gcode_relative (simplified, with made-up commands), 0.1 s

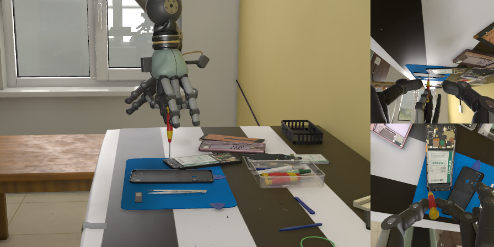R 341 91 802, 5 -10 -99, 39 -91 12, 5, tips 0 -13 144, 23 78 145, 0 11 146, -23 78 145. L 347 263 785, 0 -71 -70, 100 0 0, 29, tips 0 25 129, 23 -102 129, 0 -22 131, -23 -103 129. Base. Camera 307 -1061 1051, 6 97 -22, 100 -6 0

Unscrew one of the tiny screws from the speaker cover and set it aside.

T1 G91 G1 X0.0 Y0.0 Z0.0 A0.0 B0.0 C1.6 S0.0
T2 G91 G1 X0.0 Y0.0 Z0.0 A0.0 B0.0 C0.0 S29.2
